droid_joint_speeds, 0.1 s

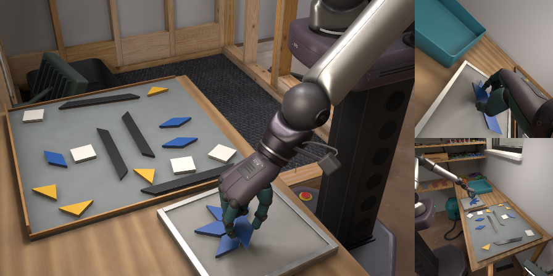R joints -80 63 -48 96 53 13 8, 497 354 62, 0 0 -100, 100 5 0, 18, tips 15 23 124, 15 69 125, 6 43 68, -10 41 61, -22 40 55. Torso joints 692. Base. Camera 794 858 650, -34 -75 -57, -91 41 0

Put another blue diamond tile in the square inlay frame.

[-0.03, 0.06, -0.01, -0.04, 0.01, 0.02, 0.05, 0.97, 0.000, 0.000, 0.000, 0.000, 0.000, 0.000, 0.000, 0.000, 0.000, 0.000, 0.000, 0.000, 0.000, 0.000, 0.000, 0.000, 0.000, 0.000, 0.00]
